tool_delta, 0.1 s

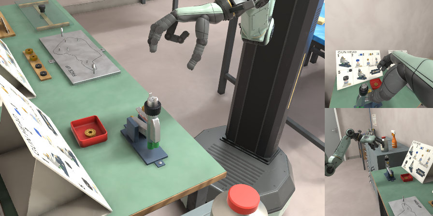R 50 454 842, -37 82 -43, -93 -31 21, 85, tips 19 4 149, 31 108 150, 8 108 150, -13 48 80. Base. Camera 747, 3 60 80, 100 -5 0

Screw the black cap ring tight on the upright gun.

R496498485494512495500t500500500m500501500r500500500 B500500500
